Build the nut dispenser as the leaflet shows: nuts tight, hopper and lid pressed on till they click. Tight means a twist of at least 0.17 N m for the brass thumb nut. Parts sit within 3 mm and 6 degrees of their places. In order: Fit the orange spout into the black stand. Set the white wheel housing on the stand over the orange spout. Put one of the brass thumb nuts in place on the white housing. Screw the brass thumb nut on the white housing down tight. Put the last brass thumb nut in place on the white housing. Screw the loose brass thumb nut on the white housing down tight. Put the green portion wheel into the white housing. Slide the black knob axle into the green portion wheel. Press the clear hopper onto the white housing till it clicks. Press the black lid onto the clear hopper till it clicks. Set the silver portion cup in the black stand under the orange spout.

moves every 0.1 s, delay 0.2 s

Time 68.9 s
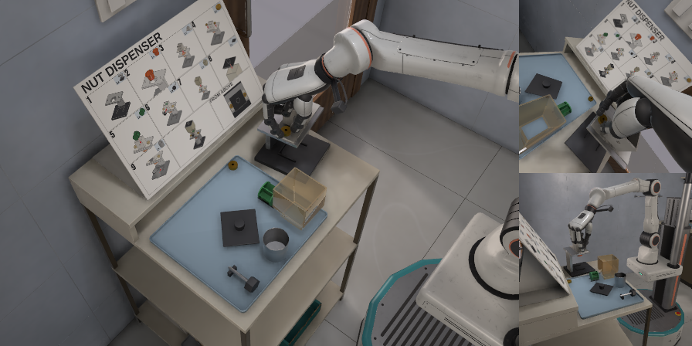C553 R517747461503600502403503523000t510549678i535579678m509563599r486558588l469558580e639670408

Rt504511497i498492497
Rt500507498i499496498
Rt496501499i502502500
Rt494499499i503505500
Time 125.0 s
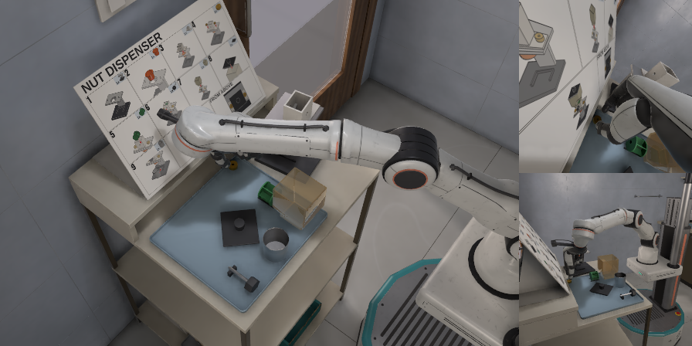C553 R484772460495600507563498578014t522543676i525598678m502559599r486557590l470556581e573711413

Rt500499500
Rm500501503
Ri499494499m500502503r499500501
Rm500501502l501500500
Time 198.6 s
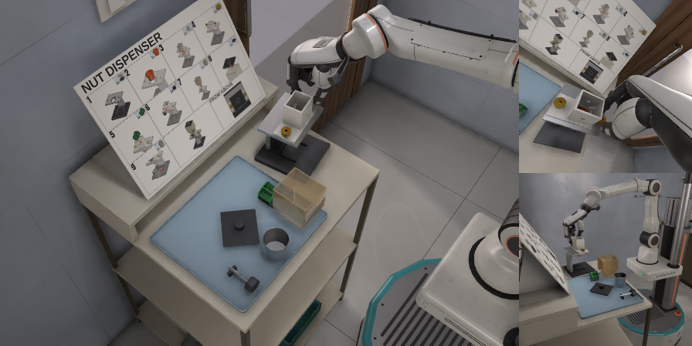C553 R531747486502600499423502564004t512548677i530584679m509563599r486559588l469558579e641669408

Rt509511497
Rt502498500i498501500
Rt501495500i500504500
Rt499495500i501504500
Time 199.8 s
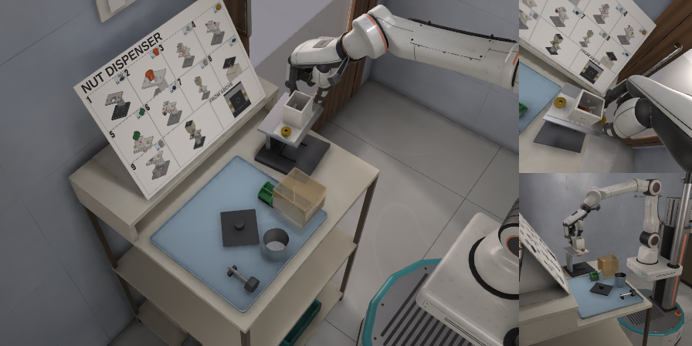C553 R531747485502600499423502564000t504551676i540581678m509563599r486559588l469558579e641669408

Ri495493498
Rt510505499i495494497
Rt510505498i494493496
Rt511506497i494493496
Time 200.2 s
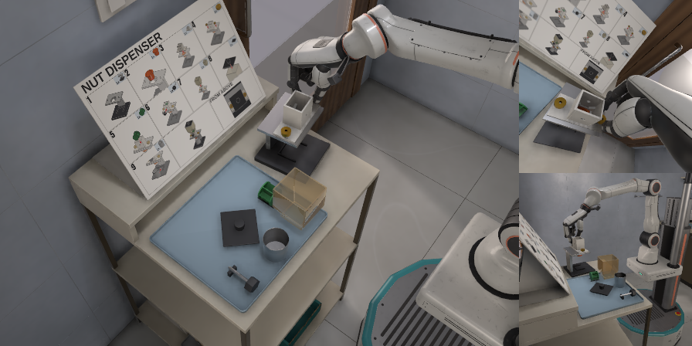C553 R531747485502600499423502564000t507553677i536579679m509563599r486559588l469558579e641669408

Rt512507497i494492496
Rt512508497i494491496
Rt512510497i495491497
Ri496490497
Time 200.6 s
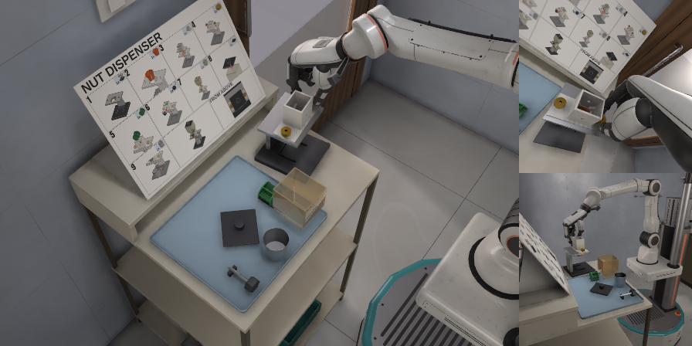C553 R531747486502600499423502564005t514547676i529584678m509563599r486559588l469558579e641669408

Rt504500500i497501500
Rt502497500i499503500
Rt501496500i500504500
Rt498497500i504502500
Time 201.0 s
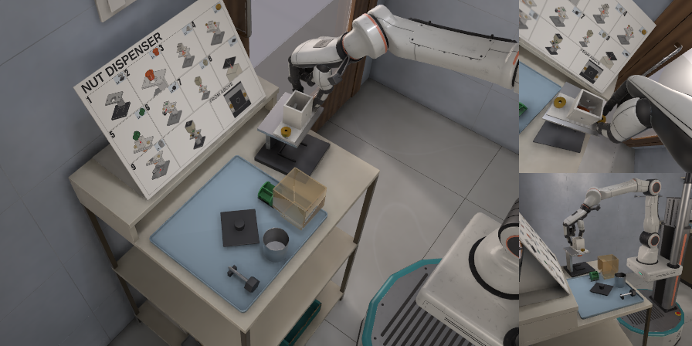C553 R531747486502600499423502564009t520545677i522587679m509563599r486559588l469558579e641669408

Rt490501500i509499500
Rt485506500i514495500
Rt485509500i513492500
Rt493509499i507492499
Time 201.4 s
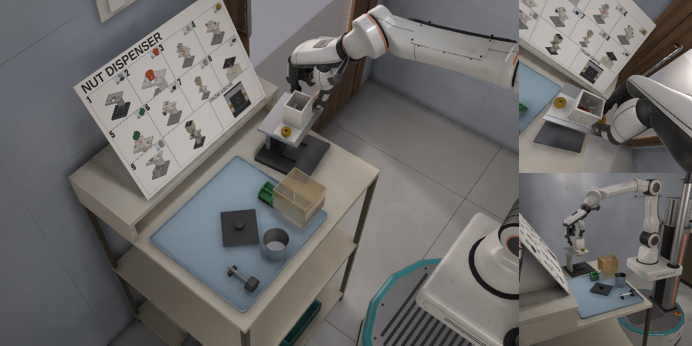C553 R531747485502600499423502564012t514542677i530588679m509563599r486559588l469558579e641669408

Rt502509499i500491498
Rt508510499i495489497
Rt509510499i494489497
Rt510506500i495492498
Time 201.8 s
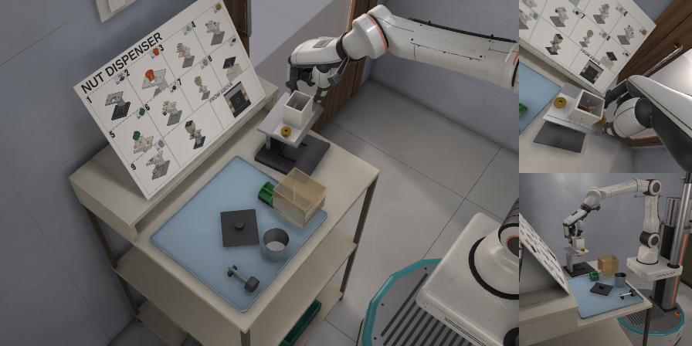C553 R531747485502600499423502564000t505553676i539579678m509563599r486559588l469558579e641669408

Rt510506499i495493497
Rt511506499i494493497
Rt512506498i493493496
Rt513506497i493492496
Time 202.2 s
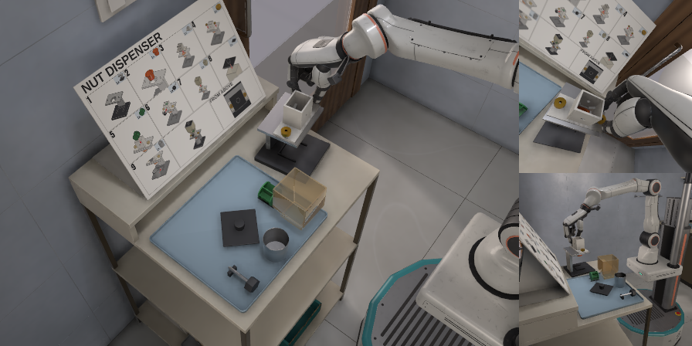C553 R531747486502600499423502564000t507552677i536581679m509563599r486559588l469558579e641669408

Rt513508497i493491496
Rt511509497i494490496
Rt509511497
Rt507511497i498489497
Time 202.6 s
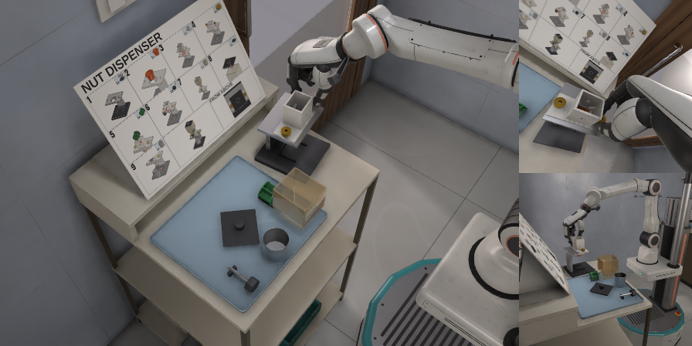C553 R531747486502600499423502564006t517547677i526585678m509563599r486559588l469558579e641669408

Rt502498500i499502500
Rt501495500i500505500
Rt498495500i502504500
Rt492498500i507501500
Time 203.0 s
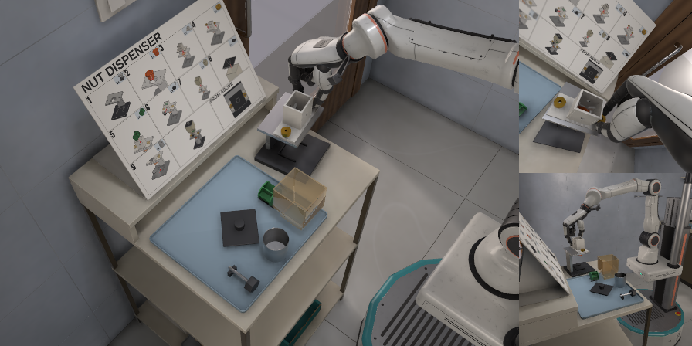C553 R531747486502600499423502564009t521545677i522587678m509563599r486559588l469558579e641669408

Rt486504500i512496500
Rt485508500i515493500
Rt490509499i510492499
Rt498509499i502492499
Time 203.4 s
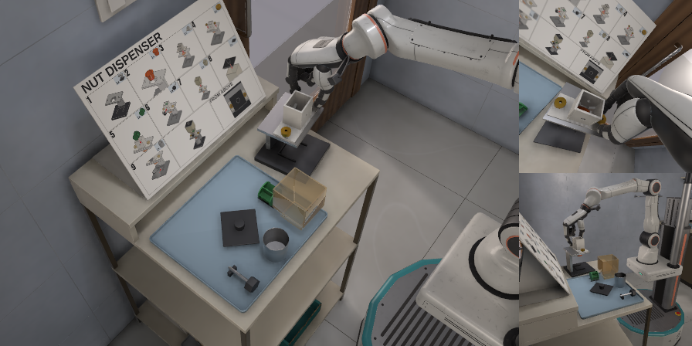C553 R531747485502600499423502564010t510544677i533587678m509563599r486559588l469558579e641669408

Rt506510499i496490498
Rt509511499i494489498
Rt509506500i495492498
Rt509505499i495493497
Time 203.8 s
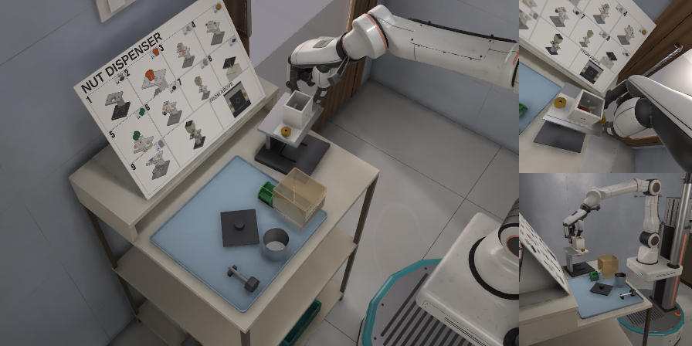C553 R531747485502600499423502564000t506554676i538578678m509563599r486559588l469558579e641669408

Rt510505499i495494497
Rt511505498i494493496
Rt512506498i494493497
Rt513507497i494492496
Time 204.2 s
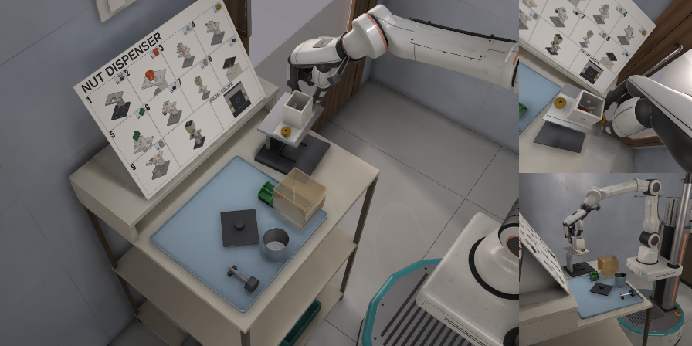C553 R531747485502600499423502564000t508551677i534581679m509563599r486559588l469558579e641669408

Rt512508497i494491496
Rt512510497i495490496
Ri497489497
Rt504499500i498501500
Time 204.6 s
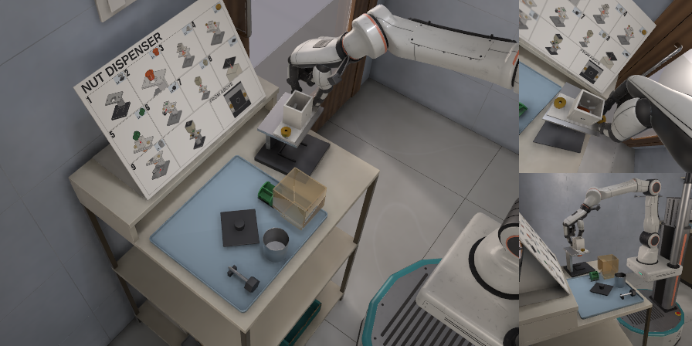C553 R531747486502600499423502564007t516546676i526585678m509563599r486559588l469558579e641669408

Rt502496500i499504500
hold
Rt496498500i505502500
Rt489502500i511498500
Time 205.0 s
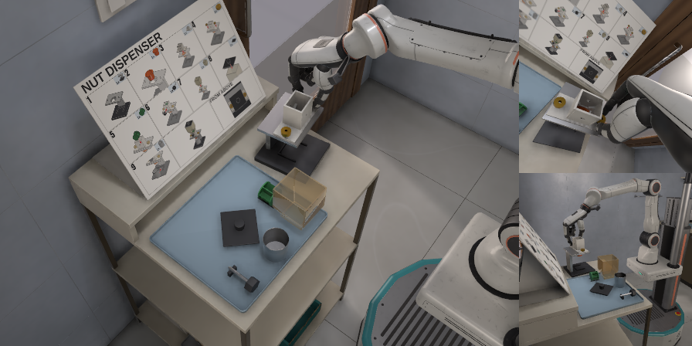C553 R531747486502600499423502564012t521543677i522588678m509563599r486559588l469558579e641669408

Rt484506500i515494500
Rt486508500i512492500
Rt494509499i505492499
Rt504510499i498491498
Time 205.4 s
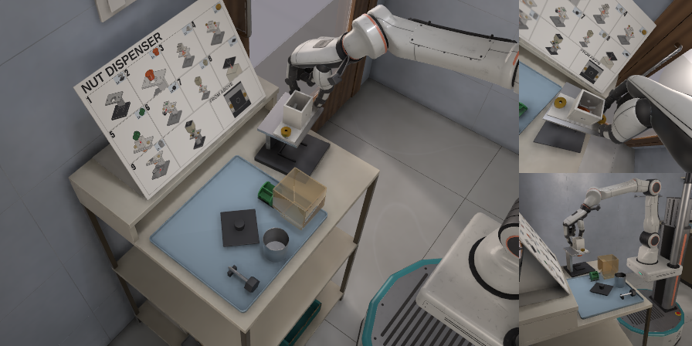C553 R531747485502600499423502564010t510544677i534587679m509563599r486559588l469558579e641669408

Rt509511499i494489497
Rt510507500i494491498
Rt510506499i495492497
Rt510506499i495492497
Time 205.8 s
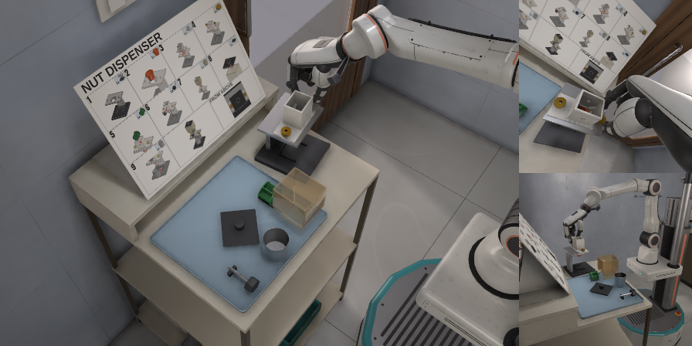C553 R531747485502600499423502564000t506553676i537579678m509563599r486559588l469558579e641669408

Rt511506498i495492496
Rt512507498i494492496
Rt512507497i493492496
Rt511508497i493491496
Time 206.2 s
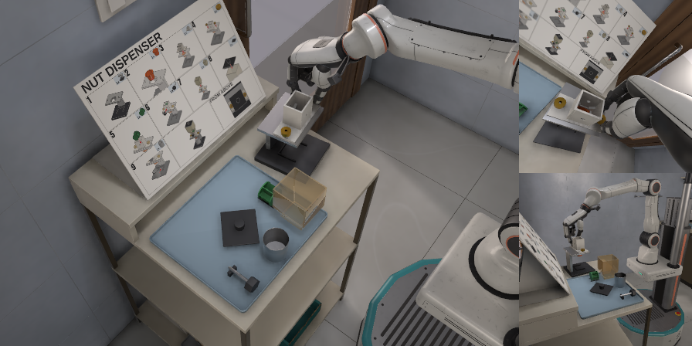C553 R531747486502600499423502564002t510550677i534582679m509563599r486559588l469558579e641669408

Rt510509497i494490497
Rt509511497
Rt503499500i497500500
Rt502497499i499503499
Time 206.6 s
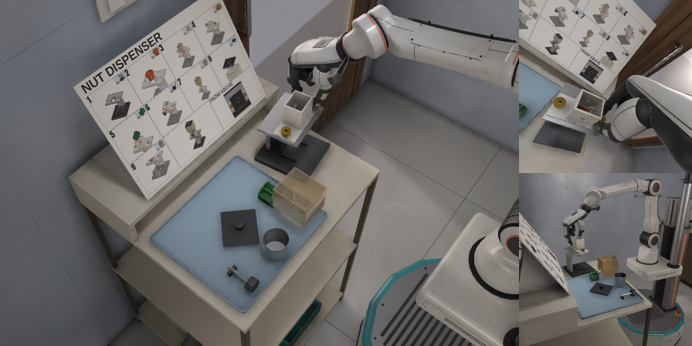C553 R531747486502600499423502564007t519546677i524585679m509563599r486559588l469558579e641669408

Rt501495499i499504499
Rt498497500i503503500
Rt491500500i508500500
Rt486505500i514496500
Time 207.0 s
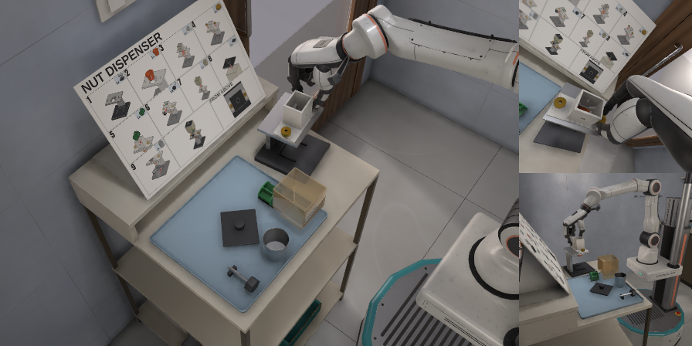C553 R531747485502600499423502564011t521543676i522588678m509563599r486559588l469558579e641669408

Rt485508500i514493500
Rt491508500i508492500
Rt500509500i501491499
Rt507511499i495489497
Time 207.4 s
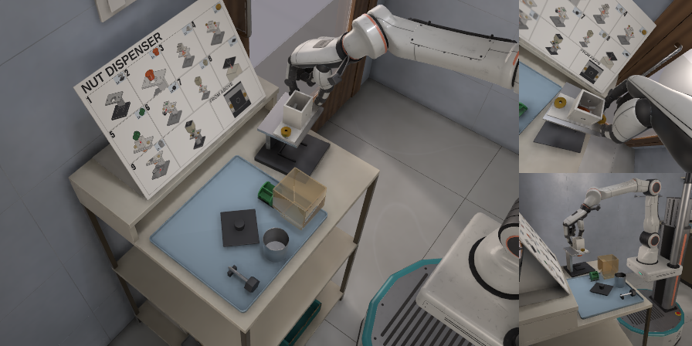C553 R531747485502600499423502564005t505547676i539584678m509563599r486559588l469558579e641669408

Rt509511499i494489497
Rt509506500i495493498
Rt509505499
Rt511505499i495494497
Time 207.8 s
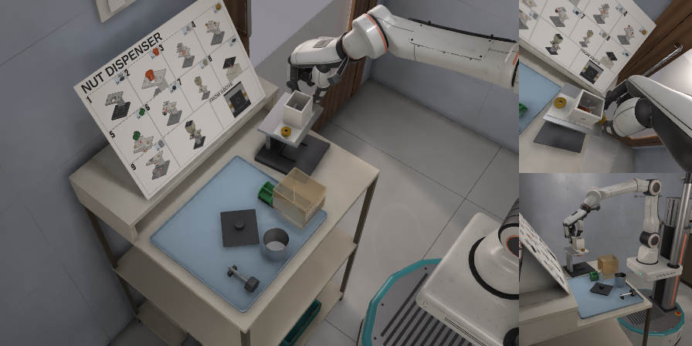C553 R531747485502600499423502564000t506554676i537578678m509563599r486559588l469558579e641669408

Rt511505498i494494497
Rt512506497i493493496
Rt512507497i493492496
Rt512509497i494491496
